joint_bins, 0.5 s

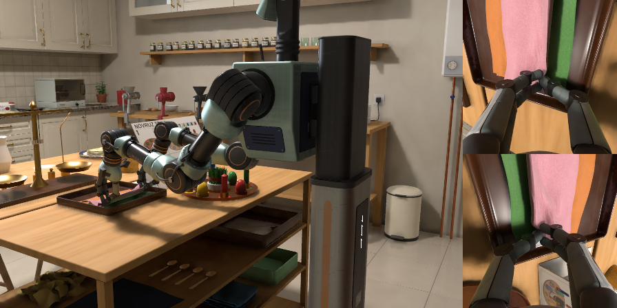R joints 39 -13 69 -6 -85 4, 687 -102 805, 38 12 -92, 92 0 38, 0, tips 0 -4 144, 12 7 147, -12 7 143. L joints 39 -15 69 -7 -84 5, 687 92 804, 38 -13 -92, -92 0 -39, 0, tips 0 8 145, 12 -3 146, -12 -3 146. Torso joints 627. Base. Camera -473 1122 1226, 52 -83 -18, -85 -53 0

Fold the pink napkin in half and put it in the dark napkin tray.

129 128 130 128 122 129 63 128 102 135 128 150 133 128 143 132 129 127 129 126 122 128 63 128 152 135 128 106 133 128 106 133 128 128 128 128
